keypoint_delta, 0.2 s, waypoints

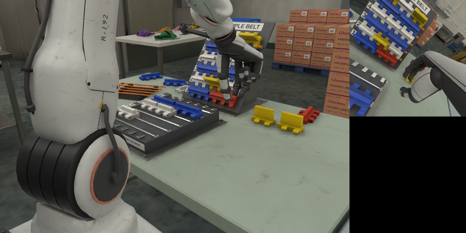R 175 286 896, 2 100 2, 72 -3 70, 34, tips 21 39 176, 34 94 178, 9 94 178, -14 56 92, -30 55 82. Base. Camera 402, -1 37 93, 100 3 0

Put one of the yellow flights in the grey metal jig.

R554504491504500500497501494t500500500i500500500m500500500r500501502l500500501 B500500500
